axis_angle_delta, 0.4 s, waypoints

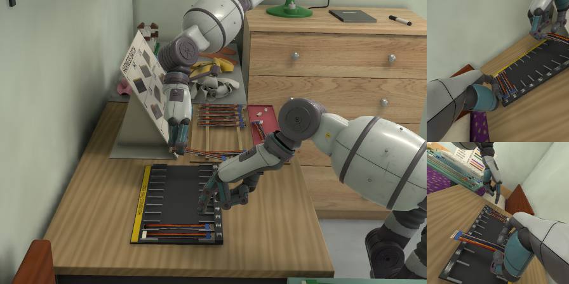R 660 -11 84, -1 5 -100, 9 99 5, 8, tips 24 38 134, 27 77 136, 9 55 79. L 525 266 78, -1 1 -100, -100 -1 1, 0, tips 44 -96 117, 40 -136 150, 7 -50 81. Base. Camera 594 1237 697, -1 -91 -42, -100 0 3

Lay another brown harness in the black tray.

right position: 3.1 14.6 -0.1; rotation: -0.24 -0.53 0.81 0.9; gripper: 0.0; thumb: 0.1 1.3 -0.6; index: 0.2 -1.3 -0.6; middle: 0.0 0.0 0.0
left position: 0.0 0.0 0.0; rotation: -0.97 -0.23 -0.09 0.1; thumb: 0.0 0.0 0.0; index: 0.0 0.1 0.0; middle: 0.0 0.0 0.0
base: 0.0 0.0 0.0
